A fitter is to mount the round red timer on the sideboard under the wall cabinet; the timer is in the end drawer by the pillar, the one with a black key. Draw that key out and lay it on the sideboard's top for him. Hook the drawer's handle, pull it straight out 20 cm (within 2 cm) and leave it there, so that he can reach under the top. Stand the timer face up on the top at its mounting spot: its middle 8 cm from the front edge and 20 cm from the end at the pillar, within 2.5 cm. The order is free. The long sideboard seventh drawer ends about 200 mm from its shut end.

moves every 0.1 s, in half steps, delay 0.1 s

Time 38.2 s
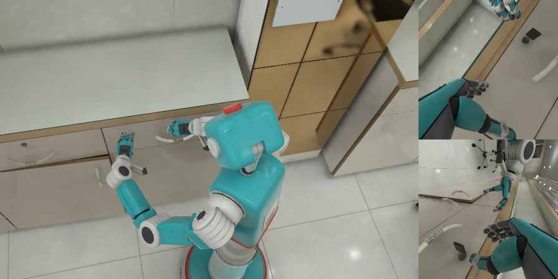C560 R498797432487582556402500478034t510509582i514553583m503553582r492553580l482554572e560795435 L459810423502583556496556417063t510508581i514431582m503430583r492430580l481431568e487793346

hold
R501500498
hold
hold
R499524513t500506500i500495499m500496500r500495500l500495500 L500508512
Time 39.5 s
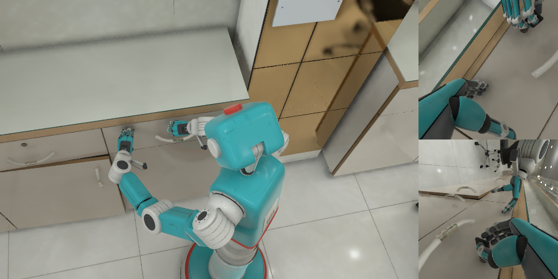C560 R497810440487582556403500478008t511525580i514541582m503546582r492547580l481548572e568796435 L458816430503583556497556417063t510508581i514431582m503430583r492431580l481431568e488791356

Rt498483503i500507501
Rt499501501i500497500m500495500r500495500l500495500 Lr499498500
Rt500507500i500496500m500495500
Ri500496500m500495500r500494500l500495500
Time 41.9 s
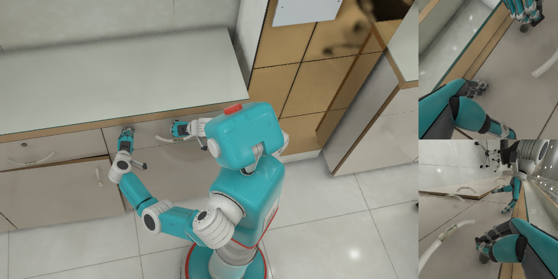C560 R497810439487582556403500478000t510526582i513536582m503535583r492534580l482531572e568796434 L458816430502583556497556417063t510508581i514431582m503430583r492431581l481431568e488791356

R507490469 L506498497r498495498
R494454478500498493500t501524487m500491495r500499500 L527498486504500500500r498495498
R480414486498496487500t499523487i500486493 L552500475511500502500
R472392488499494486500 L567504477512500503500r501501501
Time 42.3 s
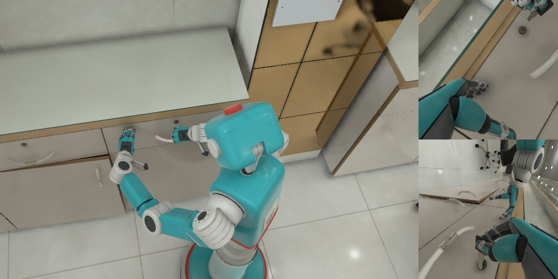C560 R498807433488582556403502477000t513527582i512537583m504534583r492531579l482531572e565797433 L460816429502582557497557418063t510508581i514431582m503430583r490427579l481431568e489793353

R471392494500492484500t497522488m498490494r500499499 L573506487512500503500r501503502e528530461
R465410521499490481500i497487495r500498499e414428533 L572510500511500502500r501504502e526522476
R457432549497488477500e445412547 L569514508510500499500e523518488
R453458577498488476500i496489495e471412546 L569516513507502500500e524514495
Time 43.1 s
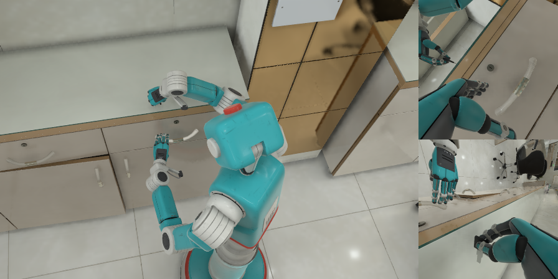C560 R480780452507585553412530463000t511527582i514537583m504535583r492531579l482531572e536771445 L488821430501573568496568427063t510508581i514431582m503430583r491430581l481431568e502804343

R482534536501490482500i500482492m500489493r500502501 L563514511508500502500
R493528512502494489500 L543508506
R499512502
Rt497521488i498485492m501490494
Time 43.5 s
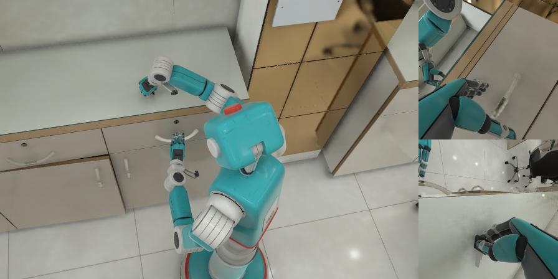C560 R475784462514584553419541457000t512527582i514538583m502534583r492531579l482531572e531766443 L500824433500570572495572430063t510508581i514431582m503430583r491430581l481431568e510806345

hold
hold
Rt498524488i497489495
R503498495i497491496r500498499 L502496497
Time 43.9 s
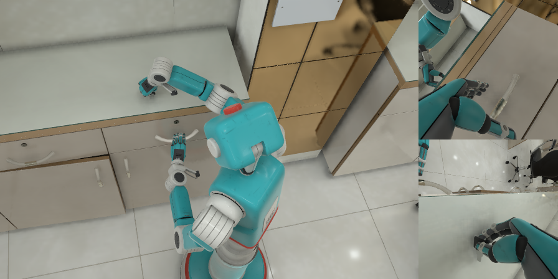C560 R475785462514583553419541457000t511525582i516535582m504534583r492532580l482531572e531766442 L501825433500570572495572430063t510508581i514431582m503430583r491430581l481431568e510806345

L502494497
Ri499488494m499489493
L502496497
hold
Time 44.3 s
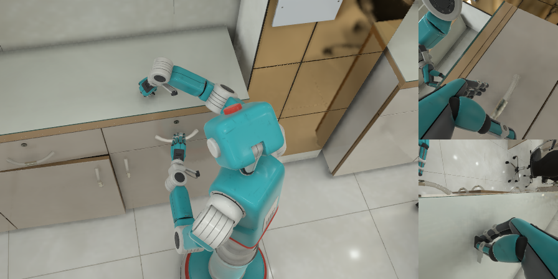C560 R475785462514583553419541458000t511526582i515536583m504535583r492532579l482531572e531766443 L501824433500570572495572430063t510508581i514431582m503430583r491430581l481431568e510806344

Ri495492496
R502500497t500525486i495494497
R502506497
R503510495t500524487i499489495
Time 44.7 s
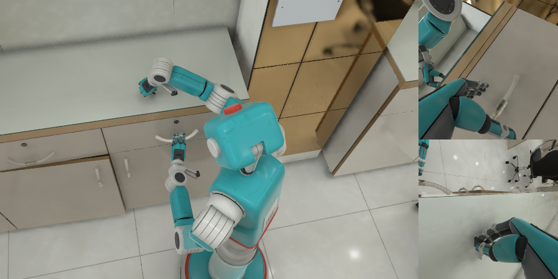C560 R475785462514583553419541458000t510525583i514536582m503534583r492532579l482531572e531766442 L501824433500570572495572430063t510508581i514431582m503430583r491430581l481431568e510806344

R502510497t499522488i499486493
R502498497
Rt498524488i496488495r500501501
Ri499487494
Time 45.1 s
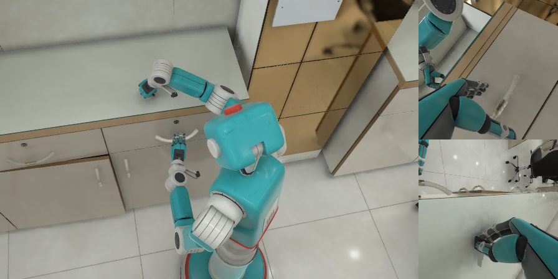C560 R475786462514583553419541458000t511526582i513537582m503534582r492530578l482531572e531767442 L501824433500570572495572430063t510508581i514431582m503430583r491430581l481431568e510806344

hold
hold
Rt499525487i496490495r500498499
Rt499524487i495492496m500491494
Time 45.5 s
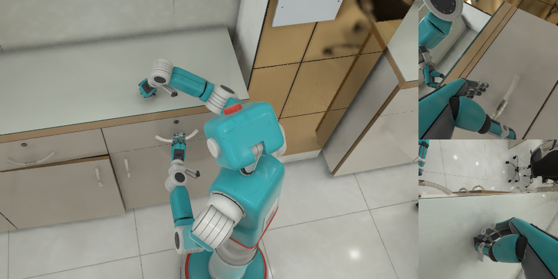C560 R475786462514583553419541458000t510524583i518534582m503534582r492533580l482531572e531767442 L501824433500570572495572430063t510508581i514431582m503430583r491430581l481431568e510806344

Rt499513496i497497499m500495498r500498499
Rt500499500i502499500m500501500r500501500
Rt500497500i504500499m500502500r500503501l500503500
R502496497t500495500i503502499m500504500r500505500l500504500
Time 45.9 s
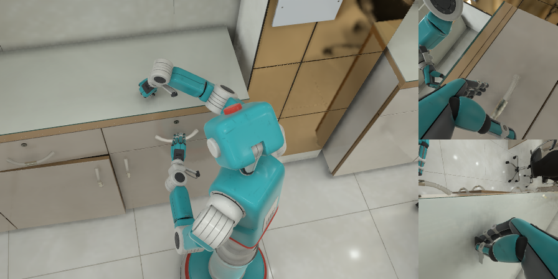C560 R475786462514583553419541458001t511524583i515536583m503534583r492532579l482531572e531767442 L501824433500570572495572430063t510508581i514431582m503430583r491430581l481431568e510806344

Rt500490499i502512500m500512500r500514500l500514500
Ri499512501r500512500l500515500
Rt499495499i497508501l500509500
Rl500506499
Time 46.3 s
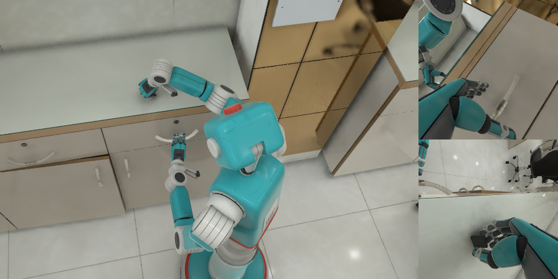C560 R475786462514583553419541458019t511515583i519545582m503544583r492544580l482543573e531766442 L501824433500570572495572430063t510508581i514431582m503430583r491430581l481431568e510806344

Rt500501500i497500500
Rt500501500m499500500l500502500
hold
hold
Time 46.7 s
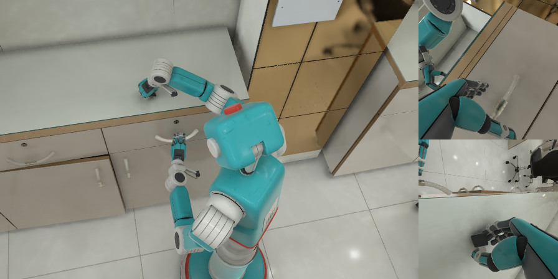C560 R475786462514583553419541458023t510515582i514547583m503547583r492547580l482549572e531766442 L501824433500570572495572430063t510508581i514431582m503430583r491430581l481431568e510806344

R500496496
R497494494
R493490491
R490484489
R493464484
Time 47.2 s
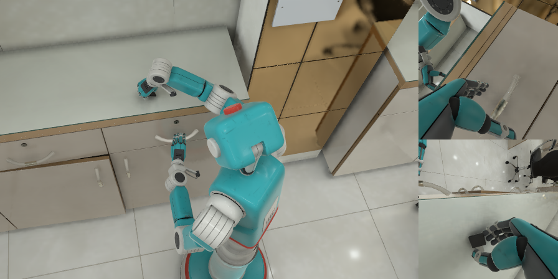C560 R474785461514583553419541458022t510515582i514547583m502547583r492547580l482548572e530766442 L501824433500570572495572430063t510508581i514431582m503430583r491430581l481431568e510806344

R500442477
R504446477
R504472486
R503492495
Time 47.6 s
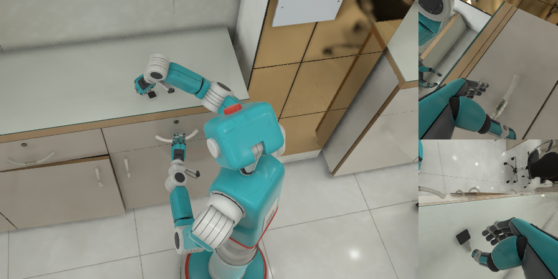C560 R473776458514583553419541458022t510515582i514547583m502547583r492547580l482548572e527761441 L501824433500570572495572430063t510508581i514431582m503430583r491430581l481431568e510806344

hold
hold
Lt505497501i500498499m500499500
Lt524483501i501494497m500494499r500498499
Lt538463492i502484491m500485497r500492497l498497498
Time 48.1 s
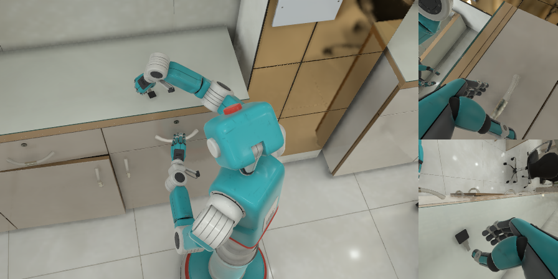C560 R473775458514583553419541458022t510515582i514547583m502547583r492547580l482548572e527760441 L501824433500570572495572430063t511507581i514430582m503430583r491430581l481431568e510806344

Lt534446478i503480486m500474489r498481490l496494496
Lt509441469i503482485m500476486r497479486l493489491
Lt489456474l494490490
Lt487478487i501495495r499494495l497496496
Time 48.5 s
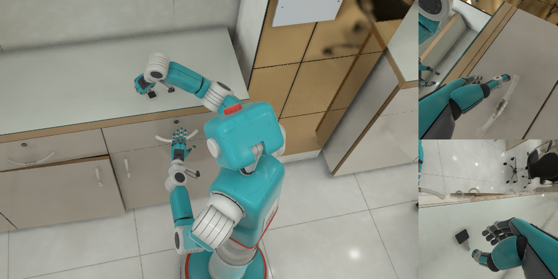C560 R473775458514583553419541458022t510515582i514547583m502547583r492547580l482548572e527760441 L501824433500570572495572430038t554456563i517411569m503405574r490413572l478426564e510806344

Lt493494497i500501501m500499499l499499498
Lt498499500i499513509m500507506r501503503
Lt501501501i498529510m501524511r501516509l500506503
Lt502502502i498534503m501537507r502531508l502518506
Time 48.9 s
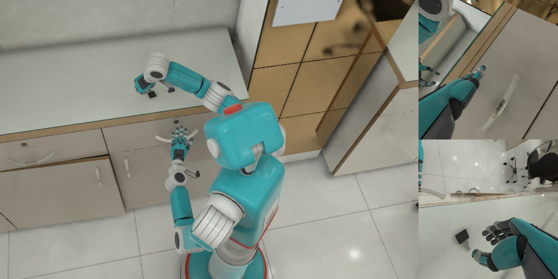C560 R473775458514583553419541458022t510515582i514547583m502547583r492547580l482548572e527760441 L501824433500570572495572430019t540434551i517410568m503401570r489407567l475422560e510806344

Lt502503502i499527496m500535499r502533502l504528502
Lr502524496l504524497
Lm500508496
Lm500503498r500505497
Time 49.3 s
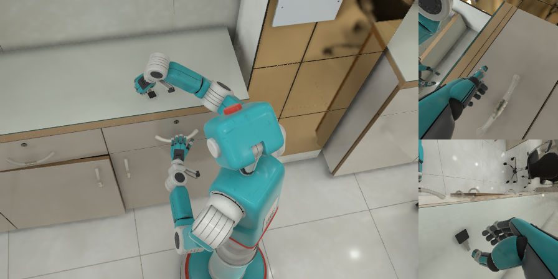C560 R473775458514583553419541458022t510515582i514547583m502547583r492547580l482548572e527760441 L501824433500570572495572430000t542436553i515446570m503442575r491443573l478449564e510806344

Lr500503498l500503498
L498500515
L491504539
L489510547
